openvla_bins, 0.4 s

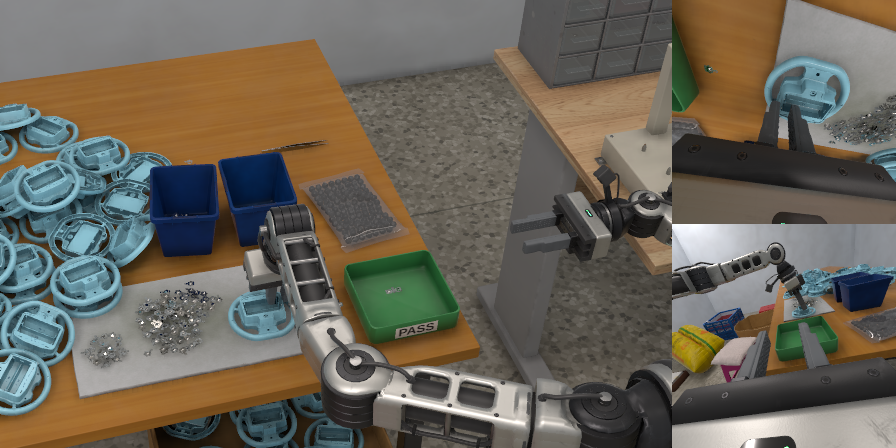R 295 19 1753, -96 17 -24, -29 -65 70, 38. L -92 111 1765, -13 51 85, -95 17 -25, 13. Camera 1304, 3 -75 -66

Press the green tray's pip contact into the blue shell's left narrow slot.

128 128 128 128 128 128 87 127 123 125 151 125 133 29
